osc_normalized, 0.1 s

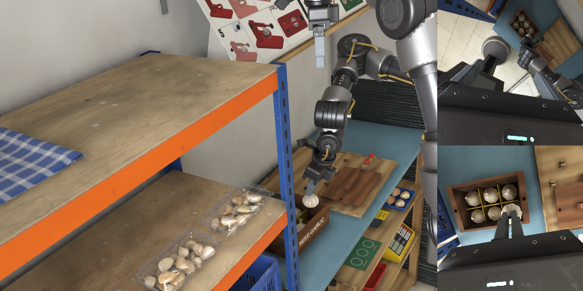R 507 -155 991, 34 -5 -94, -13 -99 0, 7. L 426 -43 1463, 0 0 -100, 34 -94 0, 110. Base. Camera 53 1015 1811, 49 -75 -45, -86 -49 -12

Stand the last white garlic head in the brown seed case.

[0.000, 0.000, -0.026, 0.000, 0.000, 0.000, 1.00, 0.000, 0.000, 0.000, 0.000, 0.000, 0.000, -1.00, 0.000, 0.000, 0.000]
